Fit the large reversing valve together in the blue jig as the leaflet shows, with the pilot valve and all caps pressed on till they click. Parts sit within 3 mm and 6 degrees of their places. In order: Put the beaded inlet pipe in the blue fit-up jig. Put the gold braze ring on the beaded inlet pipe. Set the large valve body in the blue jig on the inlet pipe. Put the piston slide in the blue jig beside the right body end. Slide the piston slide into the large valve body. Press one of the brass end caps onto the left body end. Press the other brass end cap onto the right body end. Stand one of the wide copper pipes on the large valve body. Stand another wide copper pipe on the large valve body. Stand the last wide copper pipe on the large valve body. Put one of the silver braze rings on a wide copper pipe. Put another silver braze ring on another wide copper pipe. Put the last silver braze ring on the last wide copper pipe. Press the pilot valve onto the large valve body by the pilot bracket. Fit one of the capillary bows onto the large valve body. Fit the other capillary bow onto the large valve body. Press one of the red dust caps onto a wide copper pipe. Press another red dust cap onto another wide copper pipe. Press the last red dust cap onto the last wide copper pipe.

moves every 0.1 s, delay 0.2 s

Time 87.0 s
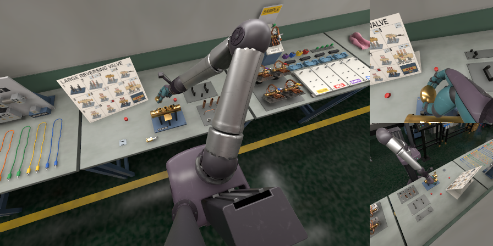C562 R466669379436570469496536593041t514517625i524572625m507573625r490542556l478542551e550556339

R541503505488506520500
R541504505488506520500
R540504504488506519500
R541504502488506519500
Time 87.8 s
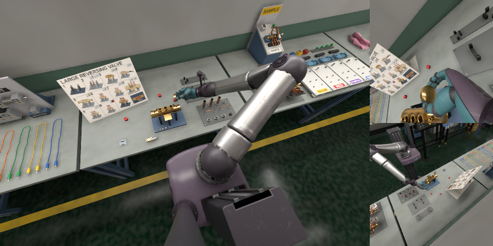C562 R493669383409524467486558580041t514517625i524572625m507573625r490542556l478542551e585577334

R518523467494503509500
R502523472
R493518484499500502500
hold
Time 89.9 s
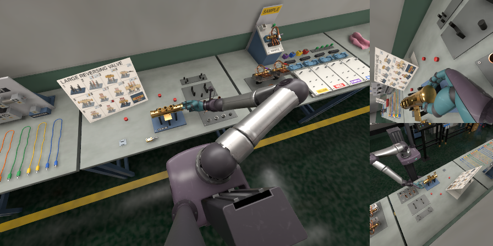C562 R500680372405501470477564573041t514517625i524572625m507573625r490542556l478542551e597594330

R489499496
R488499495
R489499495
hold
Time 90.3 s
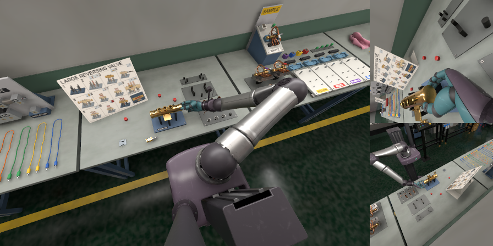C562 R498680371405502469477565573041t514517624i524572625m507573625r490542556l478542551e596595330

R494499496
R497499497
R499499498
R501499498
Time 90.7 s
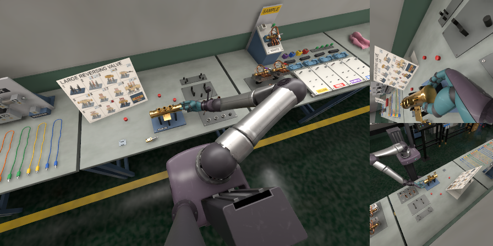C562 R497680371405502469477565573041t514517624i524572625m507573625r490542556l478542551e596595330

hold
hold
hold
R496499498501501499500
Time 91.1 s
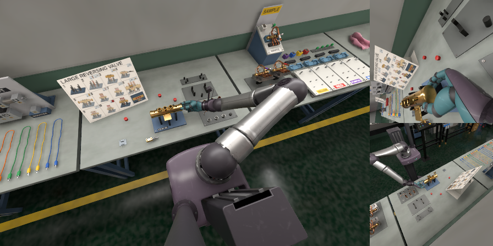C562 R498680371405502469477565573041t514517625i524572625m507573625r490542556l478542551e597595330

R494499497501501497500
R492498496501501496500
R490498495501501495500
R488498494502501495500
R487498494502500495500t504531491m499485494r500501500
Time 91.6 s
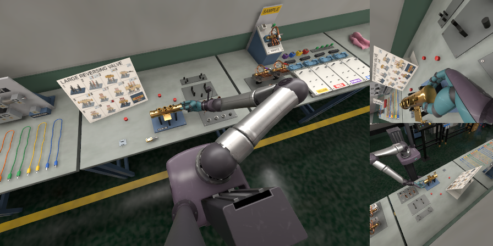C562 R497680371405504470480565574041t514517625i524572625m507573625r490542556l478542551e596594330

R488498494
hold
R498499497
R501499498
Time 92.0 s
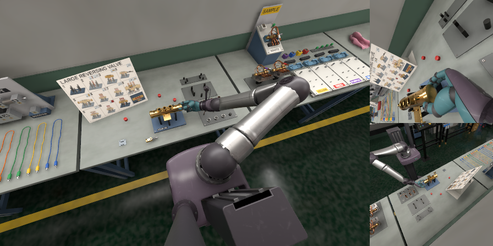C562 R495679370405510471483564575039t514518624i524571625m506572624r490543556l478542551e596592329

R504499499
R506499500
R505500501500501500500
hold
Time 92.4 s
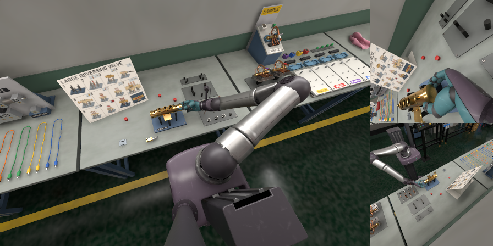C562 R496679370405510470483564575039t514518624i524571625m506572624r490543556l478542551e596592329

hold
hold
hold
R501499498t503527494i498486497m501487497
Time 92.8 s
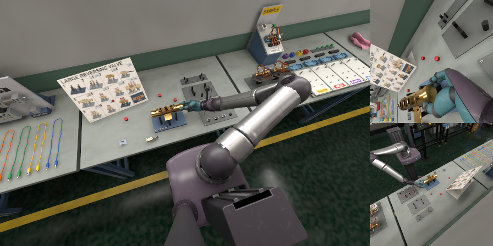C562 R497679371405510471484564575039t515518624i524571625m506572624r490543556l478542551e597592329

R500498498t503522496i498489498m501490498
R500498497t502518497i498490498m501491498
R500497497t502515497i498491498m500492498
Rt502513498i499492499m500493498
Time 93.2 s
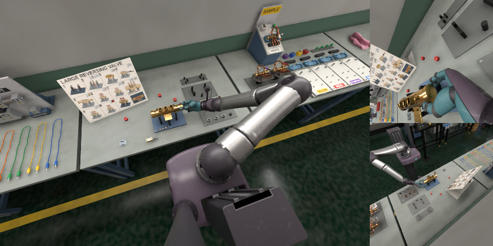C562 R497679371405510471484564575040t514518624i524572626m507573625r490543556l478542551e597591329

Rt502512498
Rt502510498i499492498m500493498
Rt502509499i498492498
Ri498493498m500493498
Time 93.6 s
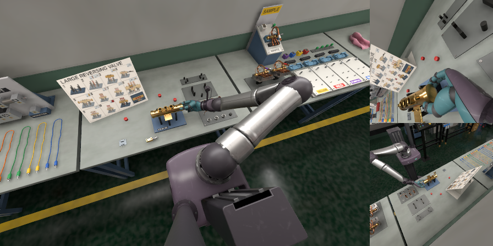C562 R497679370405510472484564575040t514518624i524573626m507574625r490543556l478542551e597591328

hold
Rt502508499i499493499
Rt501506499i499494499m500495499
R500498496t500502500i500498500m500498500
R500497495t500499500i500501500m500501500
R500496495t500497500i500503500m500503500
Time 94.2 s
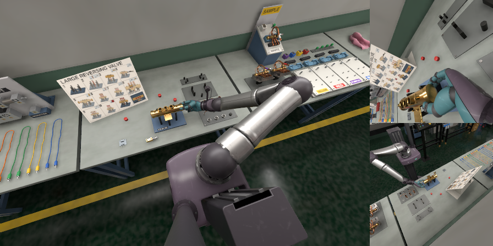C562 R497679370405510472484564575041t514518624i524573626m506574625r490543556l478542551e597591328

hold
hold
hold
Rm500498499
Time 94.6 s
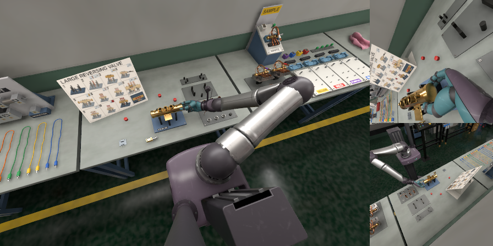C562 R497678369405510472484564575048t514516624i524578626m506579626r490543556l478542551e598590327

Ri499497499m500497499
hold
Ri499496500m501497500
R500501499500499501500i499496500m501496500
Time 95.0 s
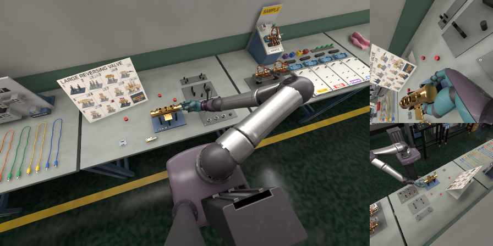C562 R497678369405510471484564575049t514515624i524579626m506579625r490543556l478542551e598590327

R500502500500499502500
R501502501499499504500i499496499
R501502500498499506500
R502502500498499507500
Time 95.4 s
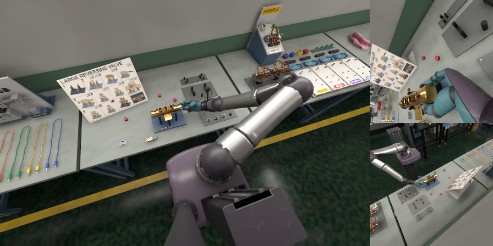C562 R497678370405509471483564575048t514515624i524577626m507578625r490543556l478542551e597591328

R502501500498499506500
R502500500499499504500
Ri500498500
Rm499500499
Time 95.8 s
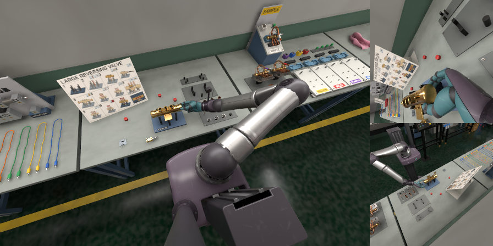C562 R498679370405502469478564573047t514515624i523576625m507576625r490543556l478542551e598595329

hold
hold
Rt501505500i500500501m500500501r500497510l501497509
Rm500501501
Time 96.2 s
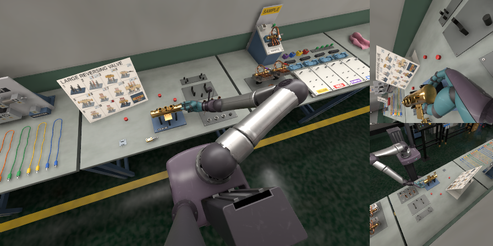C562 R498679370405500469476564573047t514515624i523576625m506577625r490543556l478542551e598595329

Rt501505500
Rt501505500i500495499m500497499r500500502l500500502
Rt501516498i499489498m500491498r500501498l500501498
Rt502526493i499484496m500486496r500500497l501500497
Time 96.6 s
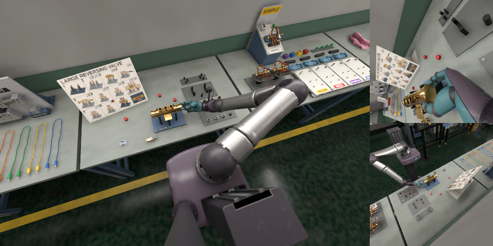C562 R498679370405500469476564573045t515518624i523577626m506578626r490540566l479539559e597595329

Rt502529492i499484496m500486496r500500497l501500497
Rt503531491i498483496m500485496r500500497l501500497
Rr500500497
Rr500500497l500500498
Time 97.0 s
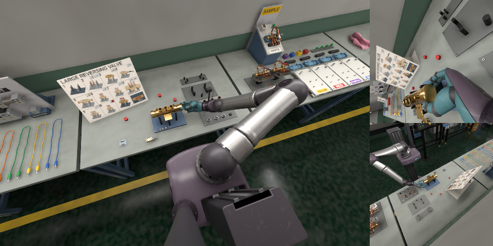C562 R498679370405500469476564573041t515519624i524575625m506575625r490540563l479539557e597595329

R498499498r500501497l500500498
R495499498
R492499497r500501497l500501498
R490500496
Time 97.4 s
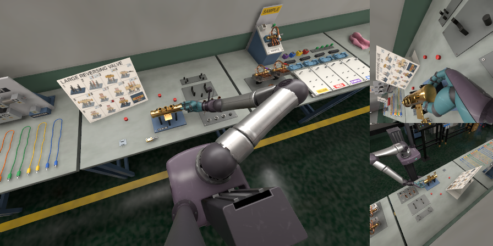C562 R498679370405500469476564573041t514519624i524575625m506575625r490540560l479539554e597595329

R491500496
Rr500501499l500501499
R496499497
R499499498
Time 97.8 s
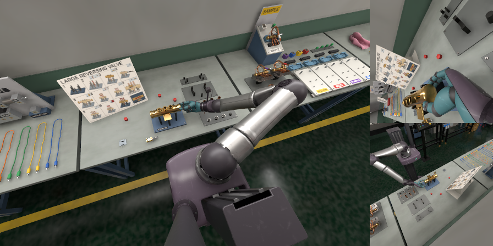C562 R496679370405500469476564573041t515519624i524574625m506574625r490541557l478540552e597596330

R502499499m500487497r500501499l500501499
R504499500
R505499500
hold
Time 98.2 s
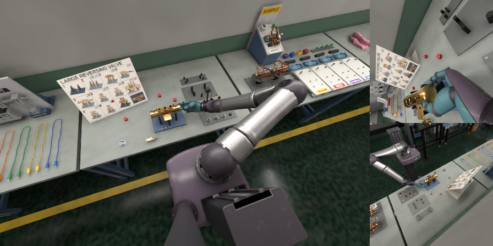C562 R496679370405500469477564573041t515519624i524574625m506574625r490542557l478541551e597596330

hold
hold
hold
Rt502524494i499487497m500490497
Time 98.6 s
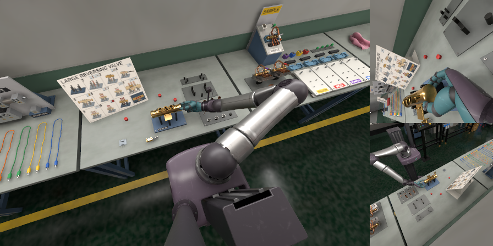C562 R497679370405500469477564573041t515519624i524574625m506575625r490543556l478542551e598595329

Rt501508499i500496500m500496500
Rt500499500i500501500m500501500
Rt500497500i499503500m500503500
Rt500495500i499505500m500505500
Rt500486500i499514500m500514500r500500503l501498504
R500500499t500489500i500512500m500512500r500499504l500499503
Rt500493500i500506500m500506500r500498507l501498506
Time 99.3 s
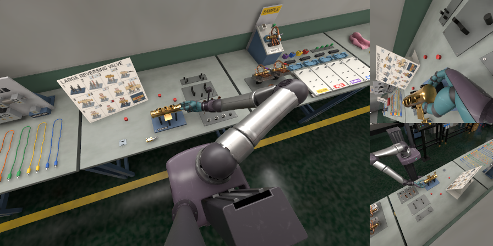C562 R498679370405500469476564573048t515516625i524578625m506578625r490543556l478542551e597595329

Rt500499500r500499504
Rt500501500r500500504l500500503
Rr500500502l500500502
Rr500500502l500500502
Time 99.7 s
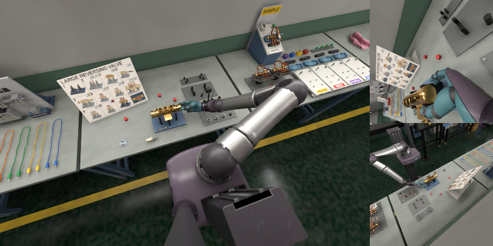C562 R498679370405500469476564573068t515505625i524588626m506588625r490541562l479540556e597595329

Rr500500502
Rr500500502
R501499499t500504500i500496500m500494500r500499501
R509499502t500510500i500490500m500488500
R517497505t500510500i500490500m500488500
R524490507501497497500t500510500i500489500m500488500
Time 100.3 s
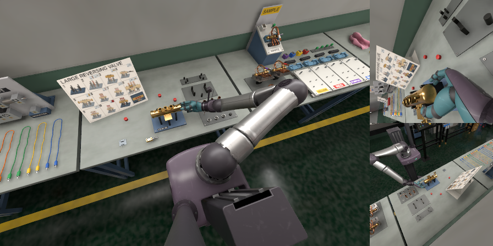C562 R498679370405500469476564573065t515507625i524587626m506587625r490541566l478540559e597595329

R524482508503494494500t500509500m500495500
R520480508506490490500t500508500i500494500m500495500
R515485507508488487500t500503500i500495500
R512489507509486485500t500501499i500498499
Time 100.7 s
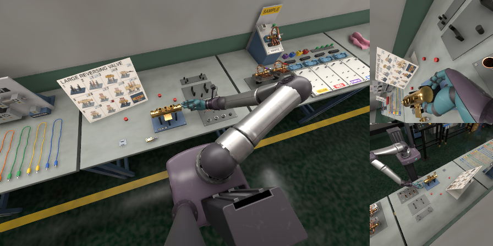C562 R504676372406503467476564573040t515519625i524574626m506572626r490540566l478540559e596589329

R511491506510486485500t501507498i500495499m500495499r500500499
R511492506511485486500t500502500i500499500m500499500r499500500
R510493506511485486500
R510493506512486486500m500502500r500500501
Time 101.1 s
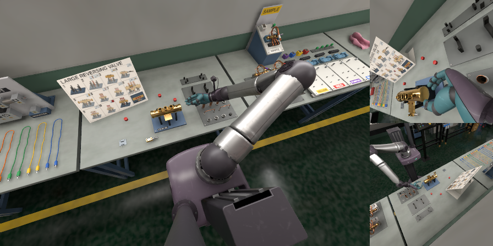C562 R510673375414522454475561575031t515524624i523569625m506569625r490540566l478540559e588576330

R510494506512486486500i500501500
R510494505513486487500
R511495505513486487500
R510495505513486488500
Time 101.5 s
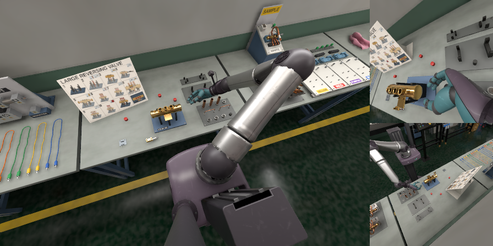C562 R514671377428542445472555579030t515524625i524569626m506569625r490540566l478540559e581568331

R510496504514486488500
R510496504514486489500
R510497504515486489500
R510497504515486490500
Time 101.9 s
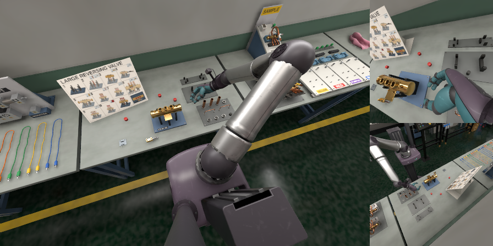C562 R518671379445560442465546582030t515524625i524570625m506569625r490540566l478540559e576562331

R510498503515486490500
R510498503515486490500
R511498503516486490500
R511498503516486491500
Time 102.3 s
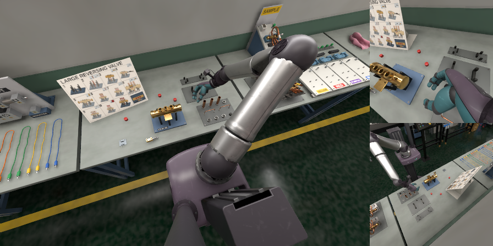C562 R523671381462576447457537582030t515524625i524570625m506569625r490540566l478540559e573558329

R511499503517486492500
R511500503517486493500
R511500503517486493500
R511500502517486494500
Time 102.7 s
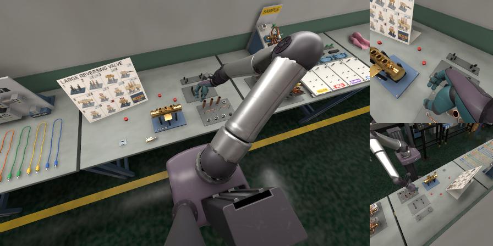C562 R527671383479588457446526580030t515524625i524570625m506569625r490540566l478540559e573555326

R511500502517486494500
R511502502517486495500
R512503502517486496500
R511506501517486497500
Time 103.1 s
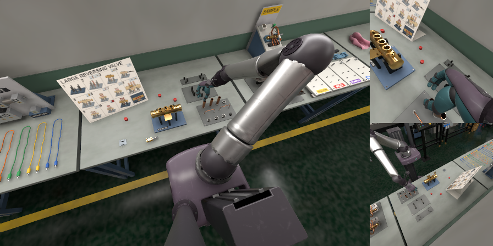C562 R531671384492596474435515574030t515524625i524570625m506569625r490540566l478540559e577555322

R511509501516487498500
R508514501512491499500
R505518500508494499500
R502514499
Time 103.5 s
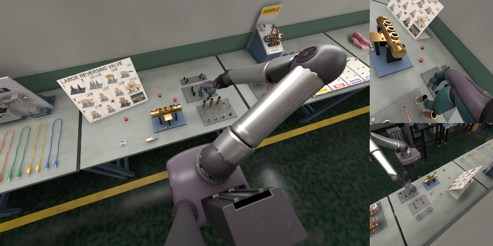C562 R536673386499600493424504564030t515524625i524570625m506569625r490540566l478540559e585559318

R500508499
hold
hold
hold
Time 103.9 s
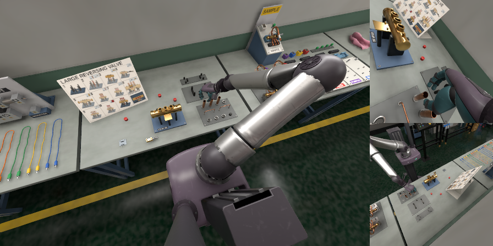C562 R537678387500600500420500560030t515524625i524570625m506569625r490540566l478540559e590564318

R500507498
R500515498
R500521498
R499519499
R499513499
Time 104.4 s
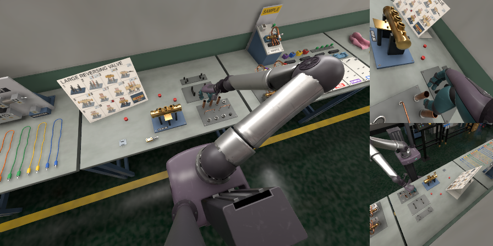C562 R537682387500600500420500560030t515524625i524570625m506569625r490540566l478540559e591567320

hold
hold
hold
Rt500507500i500494500m500494500
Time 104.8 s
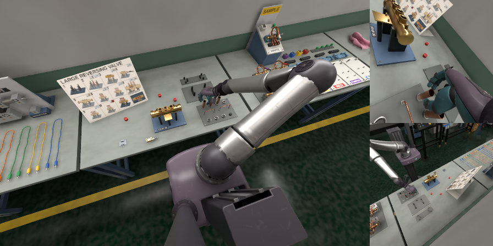C562 R537686387500600500420500560030t515524625i524570625m506569625r490540566l478540559e592570322

Rt500512500i500488500m500488500
R500499499t500505500i500495500m500497500
Rt501507498i500497499m500498499r500500499
Rt501513496i499496498m500496498r500500497l501500498
Rt502518494i499491497m499491497
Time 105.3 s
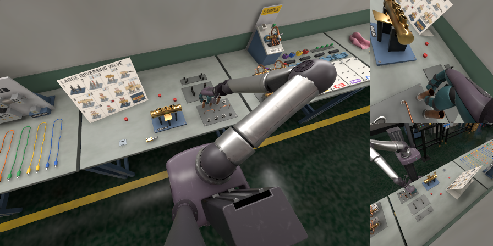C562 R537686387500600500420500560015t515532625i524561626m506562625r490540566l478540559e592570322

Rt501513496i499492498m499492498r500500497l501500497
Rr500500497
Rm500493497r500500497l500500498
Rt500513496r500500497l500500498
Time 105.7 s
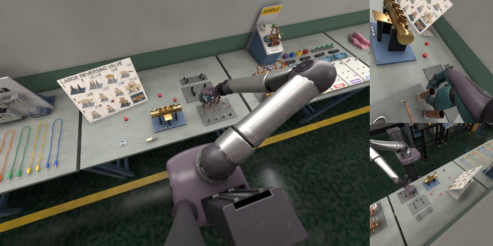C562 R537686387500600500420500560011t516535624i524561625m506562625r490540563l479540557e592570322

Rr500500497l500500498
hold
R500498499t501515495r500501497l500501498
R500492499m500493497l500501498
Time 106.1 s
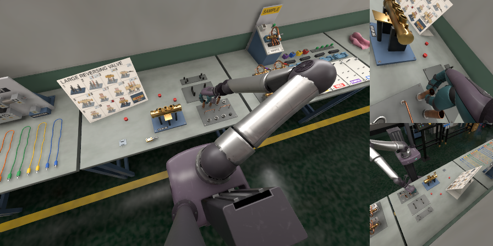C562 R537686387500600500420500560011t515535624i524560625m506561625r490540560l479540554e592570322

R499484499
R498474498i498493498m500492497r499501499l500501499
R495465496
R489454494
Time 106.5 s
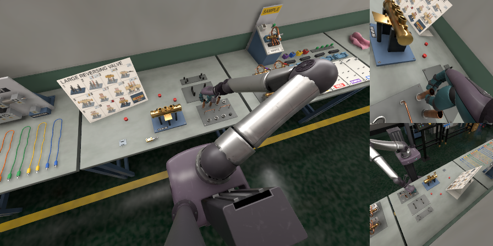C562 R537684387500600500420500560011t515535624i524560625m506561625r490541557l479541552e591568321

R483446493r500502499
R479441491
R477439490e469457472
R473441488e466459471
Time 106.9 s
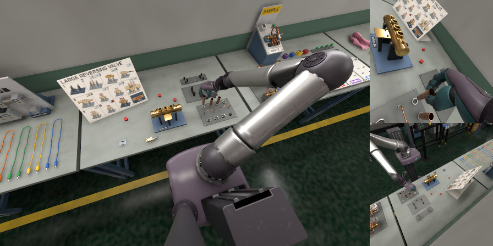C562 R534670386500600500420500560011t515535624i523560625m506561625r490542556l478542551e587558315

R467445487
R459454483
R452464481
R445478478
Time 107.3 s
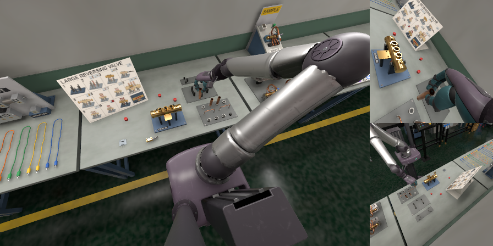C562 R525650382500600500420500561011t515535624i523560625m506561625r490543556l478542551e576543305

R441489477
R439498475
R440503475
R443508477
